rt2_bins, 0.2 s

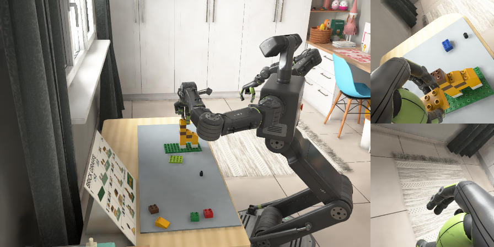R 300 -557 89, 0 2 -100, 97 -24 -1, 50, tips 15 14 124, 24 79 125, 6 79 126, -10 40 66, -21 39 60. L 436 163 201, -3 -3 -100, -60 80 0, 26, tips 15 -27 124, 23 -68 125, 6 -68 125, -10 -43 56, -22 -42 51. Base. Camera -180 1697 911, 34 -85 -40, -92 -38 1

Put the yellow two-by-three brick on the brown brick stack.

0 128 128 128 128 128 128 124 128 128 128 128 128 128 128 128 128 128 128 128 128 128 128 149 97 125 126 129 111 227 128 128 128 128 128 128 128 128 128 128 128 128 128 128 128 128 128 128
